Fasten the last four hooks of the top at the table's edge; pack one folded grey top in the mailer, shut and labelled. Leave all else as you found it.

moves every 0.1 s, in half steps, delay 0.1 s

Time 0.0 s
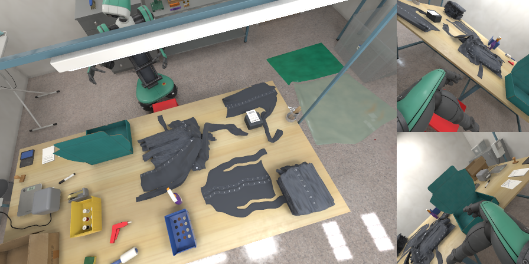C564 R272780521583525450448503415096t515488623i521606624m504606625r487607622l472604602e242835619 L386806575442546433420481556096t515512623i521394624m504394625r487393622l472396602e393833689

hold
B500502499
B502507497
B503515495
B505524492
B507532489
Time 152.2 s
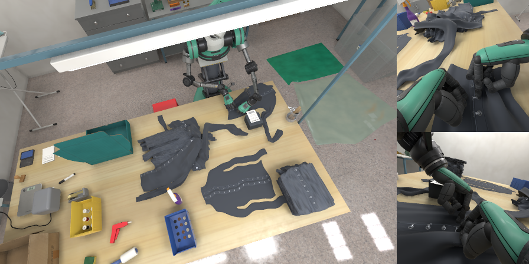C564 R556861483550582474507466406000t521544580i518546624m506544574r490540566l478539560e452842552 L563861477476592531575497566000t521456580i517451624m506457575r490460566l478461560e596819558

R502500493 Li498493503
R504502491i499504501 Li499495502
R504502491 Li499493502
R504502491
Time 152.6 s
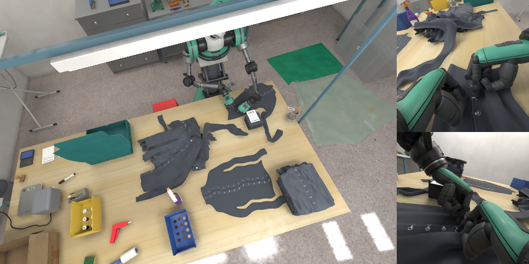C564 R556861482550583474507466406000t521544580i517546624m506544574r490540566l478539560e453842552 L563861477476592531575497566000t521456580i517452624m506457575r490460566l478461560e596819558

R502502491 Li498492502
R502502493
Ri499505502
Li498491502
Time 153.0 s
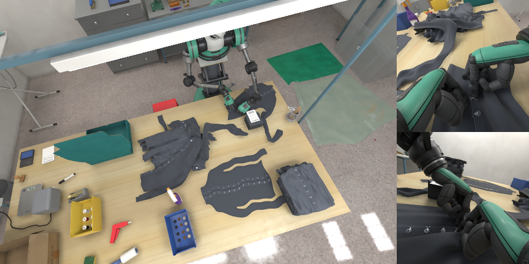C564 R557861481550583474507466406000t521544580i518546624m506544574r490540566l478539560e454842551 L563861477476592531575497566000t521456580i517453624m506457575r490460566l478461560e596819558

Ri499506502
hold
hold
R501506498 Li498490503
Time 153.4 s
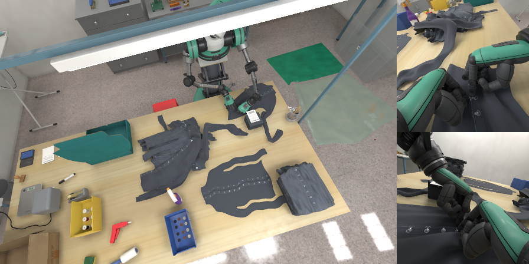C564 R557861481550583474507466406000t521544580i517550625m506544574r490540566l478539560e454842551 L563861477476592531575497566000t521456580i517453624m506457575r490460566l478461560e596819558

R503506495
R502506491i499502500
R503506489i499501500e500494490 Li498491502
R503506489e502494489
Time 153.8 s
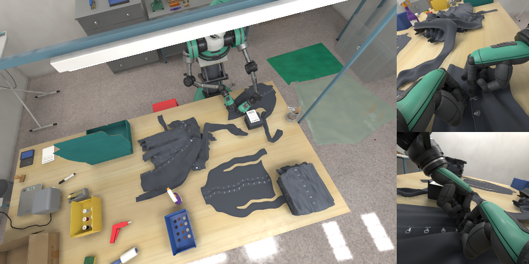C564 R557861480550583474507466406000t521544580i517549625m506544574r490540566l478539560e454842551 L563861477476592531575497566000t521456580i517451625m506457575r490460566l478461560e596819558

R504504491
Ri499506502
Ri499506502
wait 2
R498498500
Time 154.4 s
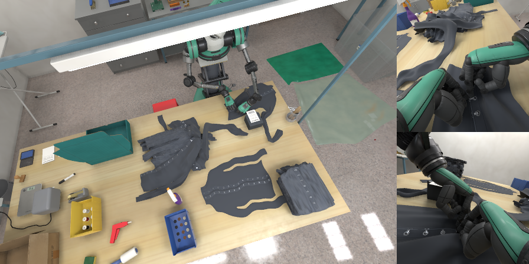C564 R557861479550583474507466406000t521544580i517547624m506544574r490540566l478539560e454841550 L563861477476592531575497566000t521456580i517452625m506457575r490460566l478461560e596819558

R495488505
R495480505i499506502
R497476503i499506501
R493476506i500497499
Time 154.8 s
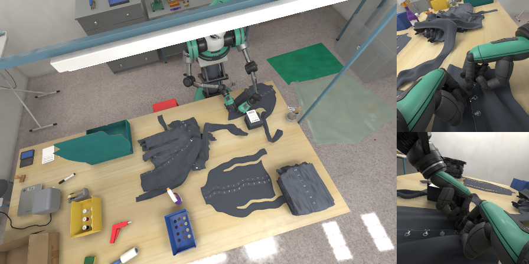C564 R557859480550583474507466406000t521544580i516553626m506544574r490540566l478539560e454841550 L563861477476592531575497566000t521456580i517452625m506457575r490460566l478461560e596819558

R490480509
R487482514i501497499
R486486512i501496499
R492490508i501496499
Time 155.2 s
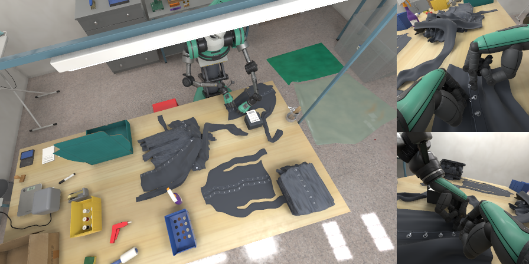C564 R555855482550583474507466406000t521544580i517549625m506544574r490540566l478539560e452841550 L563861477476592531575497566000t521456580i517452625m506457575r490460566l478461560e596819558

R497496503
Ri499500500
Ri499502501
hold
R499496502505498503500
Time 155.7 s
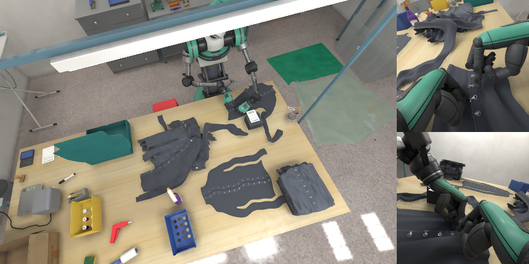C564 R554854483550583474507466406000t521544580i517548625m506544574r490540566l478539560e451841550 L563861477476592531575497566000t521456580i517452625m506457575r490460566l478461560e596819558

R496490509510494508500
R493482514515490511500 Li498490502
R494480518520490514500i500501500
R493480520520490516500
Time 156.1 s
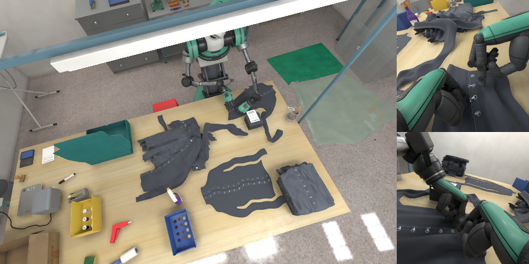C564 R553852485547587482512474404000t521544580i517547624m506544574r490540566l478539560e450839548 L563861477476592531575497566000t521456580i517452625m506457575r490460566l478461560e596819558

R495482520520490514500e503480470
R496486515515492511500i500502501
Ri500502501
R499498502
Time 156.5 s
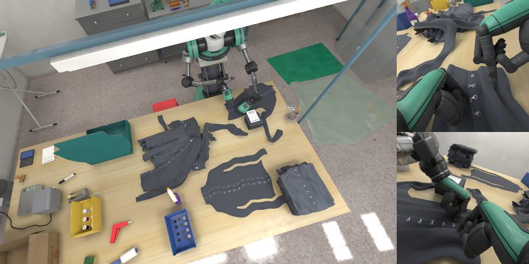C564 R552848489540592495519487403000t521544580i518546624m506544574r490540566l478539560e451836543 L563861477476592531575497566000t521456580i517452625m506457575r490460566l478461560e596819558

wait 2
Ri499501500
Rt500500508i499509503
Rt498492529i497528504
Rt496468542i497542503l501500500
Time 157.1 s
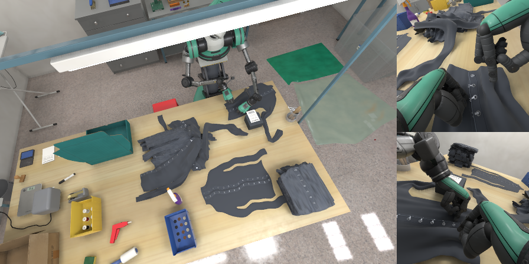C564 R551848490540592496520487403000t521544582i517548625m506544574r490540566l478539560e451835542 L563861477476592531575497566000t521456580i517452625m506457575r490460566l478461560e596819558

Rt495449534i499548498
Rt496455515i500536495
Rt498472500
Rt499489498
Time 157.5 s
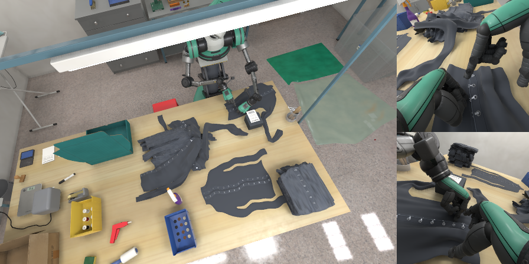C564 R551848489540592496520487403062t516495625i515600625m506544574r490540566l478539560e451835542 L563861477476592531575497566000t521456580i517452625m506457575r490460566l478461560e596819558

Rt500495499 Li498489502
Rt500502501i500499501
R501504498502498501500t500511501i500493500
R502508493507496502500t500511501i500488501
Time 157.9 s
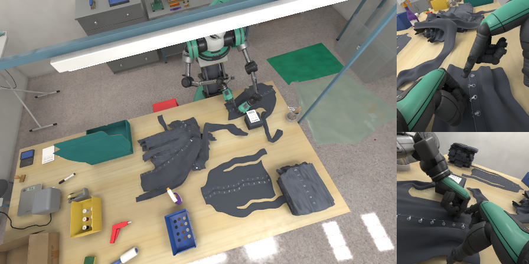C564 R551848490540592496520487403068t515490624i515602625m506544574r490540566l478539560e451835542 L563861477476592531575497566000t521456580i517452625m506457575r490460566l478461560e596819558

R504512491509496502500t500512500i500487500
R504514491509496502500t500511500i500488500 Li498489502
R504514493509496502500t500512500i500488500 Li498488502
R504512493509496502500t500512500i500488500
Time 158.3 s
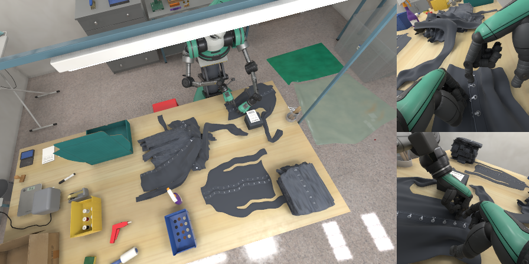C564 R552850489538592501522492403047t515504624i515587625m506544574r490540566l478539560e452835541 L563861477476592531575497566000t521456580i517452625m506457575r490460566l478461560e596819558

R504512493509496502500t500511500i500488500
R502512493509496504500t500510500i500489500 Li498488502
R503508495507498502500t500509500i500495500 Li498488502
Rt500499500i500498500 Li498487502
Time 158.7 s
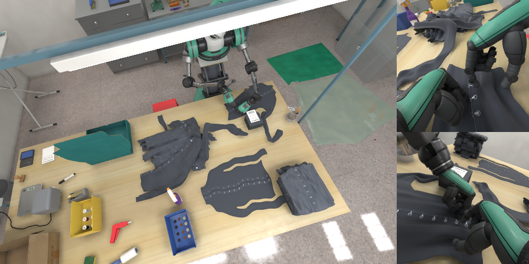C564 R553853488536593509525499403024t515519625i515571626m506544574r490540566l478539560e453834540 L563861477476592531575497566000t521456580i517451625m506457575r490460566l478461560e596819558

R500502498t501511498i502486497m500500498r500500499l501500498
Rt500502500i500498500m500500501r500501500l501500500
Rt500507499i500494499m500499500l500500499 Li498488502
Rt499499500i498506501m500500501r500500501l500500501 Li498488502
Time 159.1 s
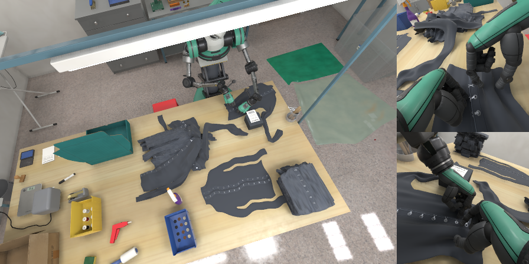C564 R553853487536593509525500403014t516525624i516565625m506544574r490540566l479539559e454834540 L563861477476592531575497566000t521456580i517451625m506457575r490460566l478461560e596819558

hold
hold
R501510498t500495500i500506500 Li498487502
R501520496t500494500i500506500 Li498487502
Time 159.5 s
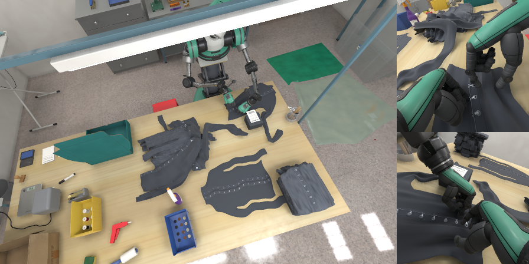C564 R553853487536593509525500403016t515525624i515568625m506544574r490540566l479539560e454834540 L563861477476592531575497566000t521456580i517451625m506457575r490460566l478461560e596819558

R501528496 Li498487502
R501526496 Li498487502
R501522498 Li498487502
R501516498 Li498487502
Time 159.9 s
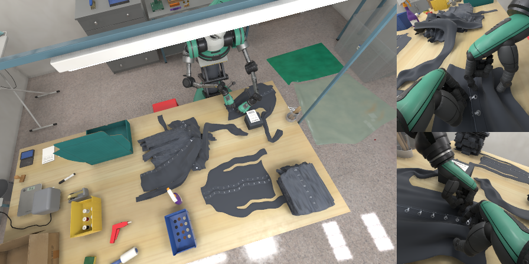C564 R553858487536593509525500403024t515519624i515574625m506544574r490540566l479539560e454835541 L563861477476592531575497566000t521456580i517451625m506457575r490460566l478461560e596819558

R500514498
R500512498
hold
Rt500500501
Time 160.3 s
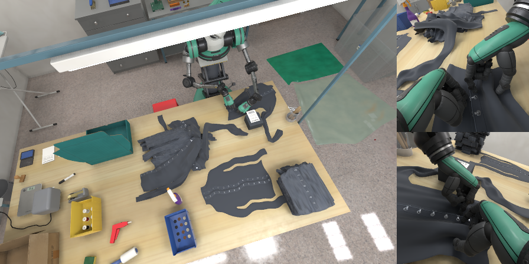C564 R553860487537593509525499403024t515519624i515573625m506544574r490540566l479539560e454835542 L563861477476592531575497566000t521456580i517450625m506457575r490460566l478461560e596819558

Li498488502
Li498488502
Li498488502
Rt500502499 Li498488502
Rt501513498i501490499m500500499r500500498l500500498 Li498488502
R501504498t502526493i503477494m500500497r500500497 Li498488502
R501504496t504536487i505465487r500500497l501500497 Li498488502
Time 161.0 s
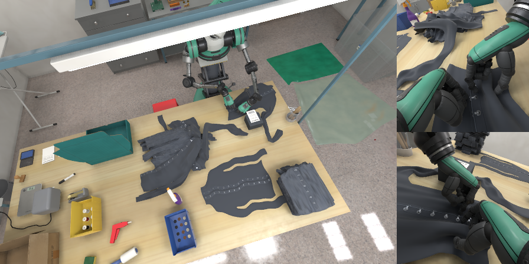C564 R553860487537593509525499403016t516526624i516570625m506544574r490540565l479539559e454835542 L563861477476592531575497566000t521456580i517450625m506457575r490460566l478461560e596819558

Rt504532486i505468485m500500497r500500497l501501497 Li498488502
R501500496t502524489i504476489m500500497r500500497 Li498488502
Rt503525488i505475488m500500497r500500497l501500498
Rt503527487i505473487m500500497r500500497l500500498
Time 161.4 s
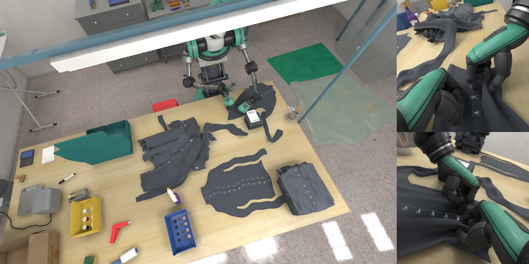C564 R553861486536593509525500403000t516539621i517557622m506544569r490540561l479540556e454835542 L563861477476592531575497566000t521456580i517450625m506457575r490460566l478461560e596819558

R501502496t503528486i505472485m500500497l500500498
Rt504529485i506471484m500500497r500501497l500500498
R501502496t504531484i506469483m500500497l500501498 Li498489502
Rm500500497
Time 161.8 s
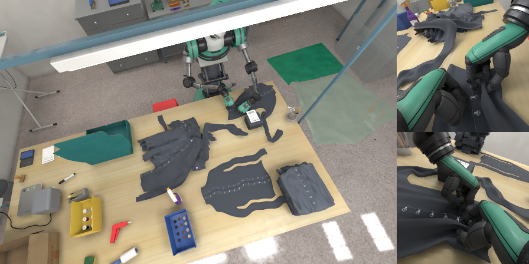C564 R553861486536593509525500403000t517539621i517557623m506544566r490540559l479540553e454835541 L563861477476592531575497566000t521456580i517450625m506457575r490460566l478461560e596819558

R501502496m500501498r499501498l500501499
R501502496t504532483i507468482l500501499 Li498489502
R501502496m500501499r499501499 Li498489502
Rr500502499l500501499 Li498489502
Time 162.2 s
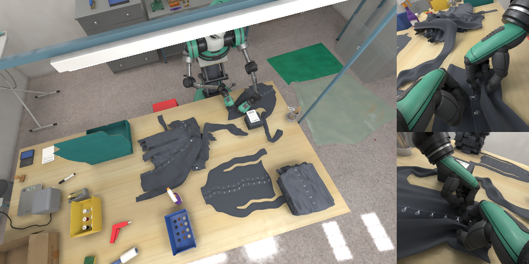C564 R553861485536593509525500403000t516539622i516556624m506545563r490542556l478541551e454835541 L563861477476592531575497566000t521456580i517450625m506457575r490460566l478461560e596819558

Rt504533483i507468481 Li498489502
Li498489502
Li498489502
Ri507467481 Li498489502
Rt504533482 Li498489502
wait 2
R500500500494502499500
R499498502487506497500i507466480
R499498502482508494500
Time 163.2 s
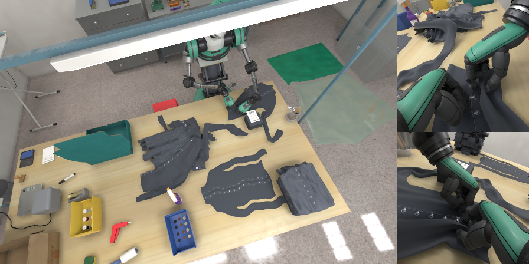C564 R553860485537593506524497403000t516540622i516557624m506545563r490543556l478542551e454835541 L563861477476592531575497566000t521456580i517450625m506457575r490460566l478461560e596819558

R499496504482508494500
R500496502482508494500t504534482 Li498490502
R501496504483508496500
R499496502483508496500
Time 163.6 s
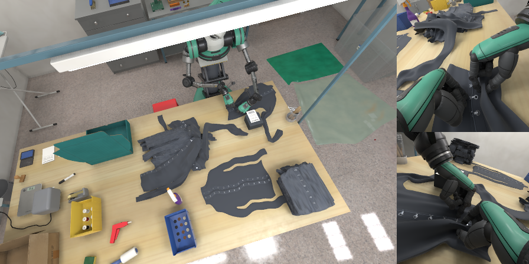C564 R553859485540591493519484403000t516540622i516557624m506545563r490543556l478542551e452838545 L563861477476592531575497566000t521456580i517450625m506457575r490460566l478461560e596819558

R499494502482508494500i507465479e491508515
R499496502482508494500
R500498502484506494500
R500498502489504497500
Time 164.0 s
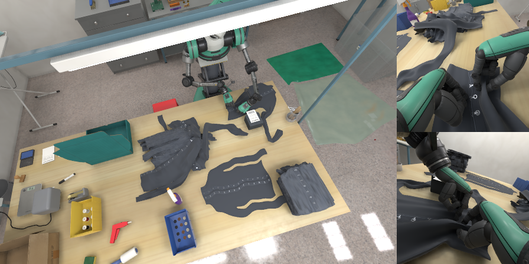C564 R553858486542589481514473405000t516541623i516558625m506545563r490543556l478542551e451840548 L563861477476592531575497566000t521456580i517450625m506457575r490460566l478461560e596819558

Ri507464479
hold
hold
R500500498493504498500
R500498500487506497500t504534481
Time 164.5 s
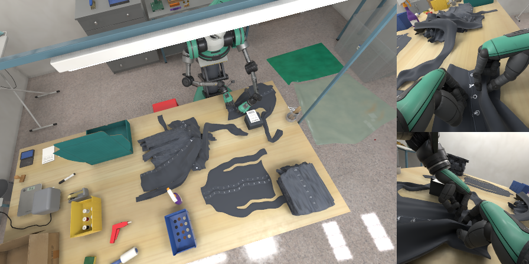C564 R553858486543587476512468406000t516541623i516558625m506545563r490543556l478542551e451841550 L563861477476592531575497566000t521456580i517450625m506457575r490460566l478461560e596819558

R501498504483508496500
R501498504482508494500
R500498502482508494500
R502498501482508494500
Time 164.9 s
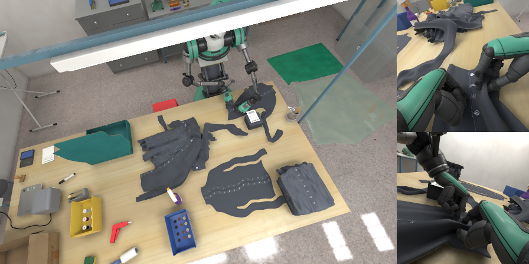C564 R553858486543584466507460409000t516541622i516558625m506545563r490543556l478542551e451843554 L563861477476592531575497566000t521456580i517450625m506457575r490460566l478461560e596819558

R502498501483508496500
R500500502483508496500 Li498489502
R500500502482508494500
R500500502482508494500
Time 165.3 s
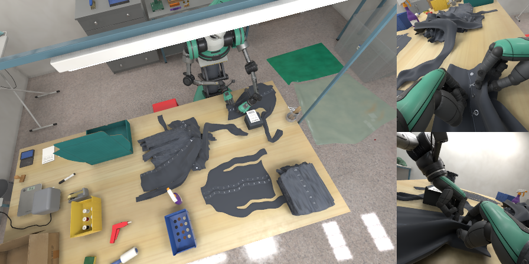C564 R553857486544576453500447415000t516541622i516558625m506545563r490543556l478542551e452845558 L563861477476592531575497566000t521456580i517450625m506457575r490460566l478461560e596819558

hold
R500500500496502499500
hold
hold
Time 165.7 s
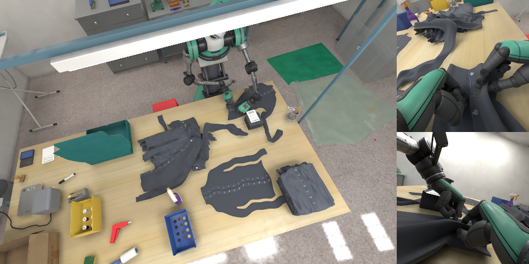C564 R554857486544571445496440420000t516541622i516558625m506545563r490543556l478542551e453846560 L563861477476592531575497566000t521456580i517450625m506457575r490460566l478461560e596819558

Li498489502
L500504498i498489502
L501494496
L502492491
L505498486
L503506487i500499500
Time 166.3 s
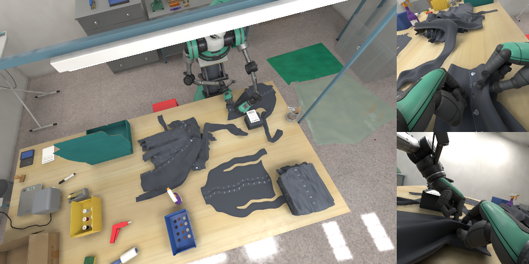C564 R554857486544571445496441420000t516541622i516558625m506545563r490543556l478542551e453846560 L563860476476592531575497566000t521456580i516445626m506457575r490460566l478461560e596818558

L502512491i501504499
R501500496498502500500 L500512498i501504499
R504500491496502499500 Li500503499
R505500486496502499500 L502510501
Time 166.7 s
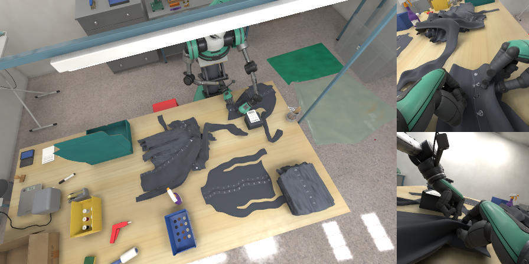C564 R553857486544571445496440420000t516541622i516558625m506545563r490543556l478542551e453846560 L563861474477592531575497566000t521456580i517450625m506457575r490460566l478461560e594816556

R504502485496502499500e505496488
R503502485e503496489
hold
hold
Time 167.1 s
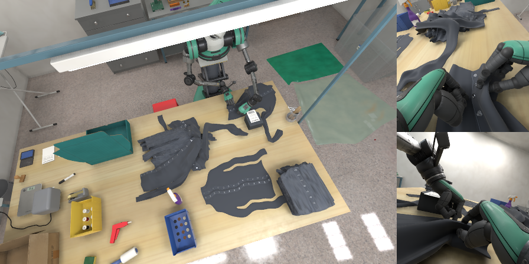C564 R554857484544569442495438422000t516541622i516558625m506545563r490543556l478542551e454845559 L563861474477593530575497566000t521456580i517453624m506457575r490460566l478461560e594816556

hold
Li499497501
hold
hold
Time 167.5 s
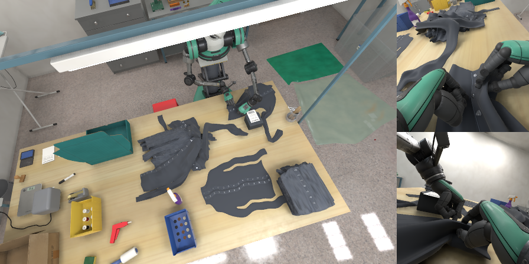C564 R554857483544569442494438422000t516541622i516558625m506545563r490543556l478542551e454845559 L563861474477593530575497566000t521456580i517453624m506457575r490460566l478461560e594816556

hold
hold
L500508502
hold
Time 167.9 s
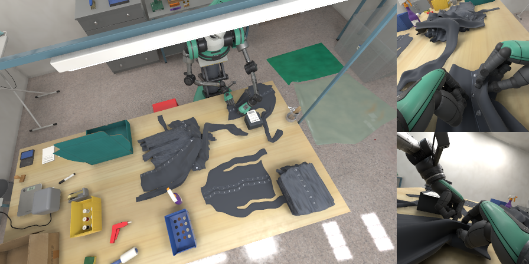C564 R554857483544569442494438422000t516541622i516558625m506545563r490543556l478542551e454845559 L564861474477593530575497566000t521456580i517452625m506457575r490460566l478461560e594816556

hold
hold
hold
hold
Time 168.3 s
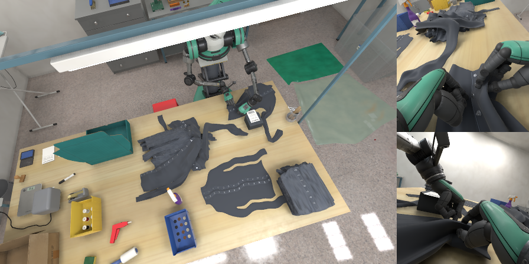C564 R554857483544569442494438422000t516541622i516558625m506545563r490543556l478542551e454845559 L564861474477593530575497566000t521456580i517452624m506457575r490460566l478461560e594816556

hold
hold
hold
hold
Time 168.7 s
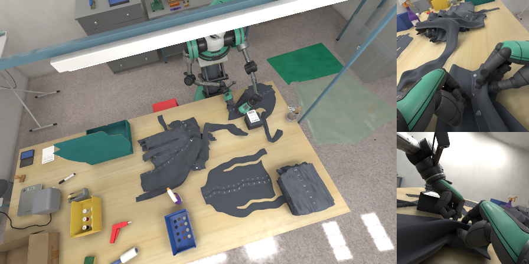C564 R554857483544569442494438422000t516541622i516558625m506545563r490543556l478542551e454845559 L563861474477593530575497566000t521456580i517452624m506457575r490460566l478461560e594816556

hold
Li499497500
hold
hold
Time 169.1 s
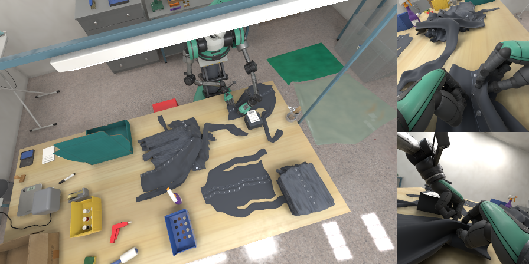C564 R554857483544569442494438422000t516541622i516558625m506545563r490543556l478542551e454845559 L563861474477593530575497566000t521456580i517452624m506457575r490460566l478461560e594816556

Li499495501
hold
hold
hold
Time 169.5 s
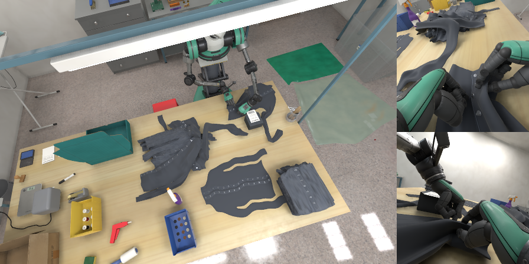C564 R554857483544569442494438422000t516541622i516558625m506545563r490543556l478542551e454845559 L563861474477593530575497566000t521456580i517453624m506457575r490460566l478461560e594816556

Li499494501
hold
Li499494501
Li499493501
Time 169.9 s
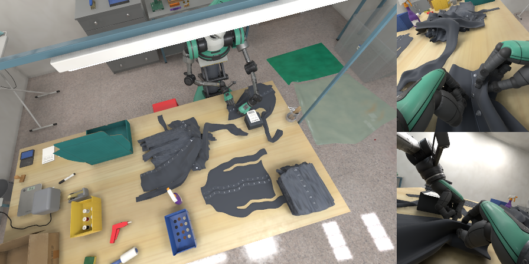C564 R554857483544569442494438422000t516541622i516558625m506545563r490543556l478542551e454845559 L564861474477593530575497566000t521456580i517453624m506457575r490460566l478461560e594816556

hold
Li499492502
hold
R501502498506498501500 Li499492502
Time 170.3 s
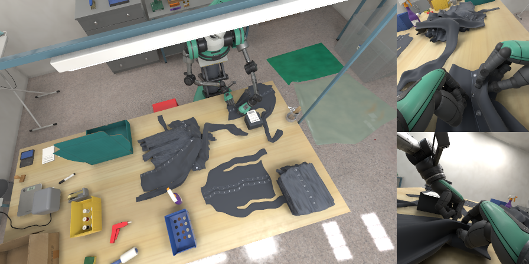C564 R554857483544569442494438422000t516541622i516558625m506545563r490543556l478542551e454845559 L564861474477593530575497566000t521456580i517452625m506457575r490460566l478461560e594816556

R501504496513494503500
R499506494515492504500 Li498492502
R499506494518492506500 Li498493501
R501506496518492506500
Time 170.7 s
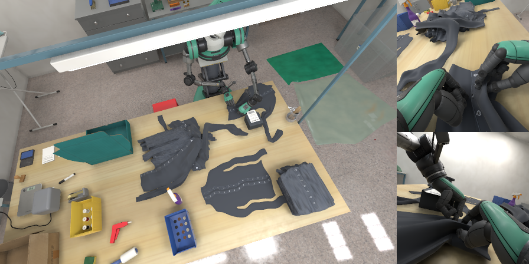C564 R554857483544573448498443418000t516541622i516558625m506545563r490543556l478542551e454845557 L564861474477593530575497566000t521456580i517451625m506457575r490460566l478461560e594816556

R501506496518492506500
R501508494517492504500 Li499493501
R501506494517494504500
R501504494514496505500
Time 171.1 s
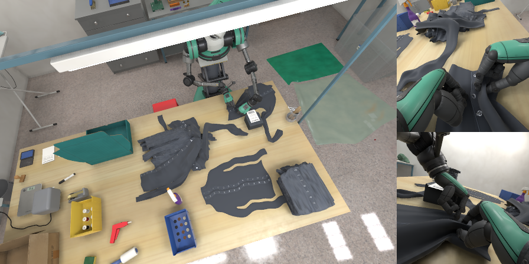C564 R554859483544580460504454412000t516541622i516558625m506545563r490543556l478542551e453843554 L564861474477593530575497566000t521456580i517451625m506457575r490460566l478461560e594816556

R500504498
R500502498502498501500
Li499492501
hold
